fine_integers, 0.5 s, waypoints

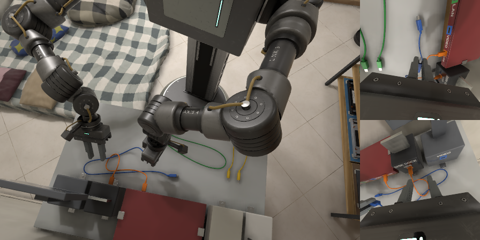R 630 -125 125, 59 28 -76, 27 -95 -15, 37. L 551 58 98, 32 -1 -95, 95 -3 32, 10. Base. Camera 632 200 885, -31 -16 -94, -45 89 0
62953,-12483,12541,-27283,-2993,-9682,3671,55061,5789,9820,20741,20058,3268,971,0,0,0

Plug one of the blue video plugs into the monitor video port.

60985,-18195,14484,-26157,-2077,-8815,3671,60083,-7719,11512,22020,10293,3946,0,44,0,9
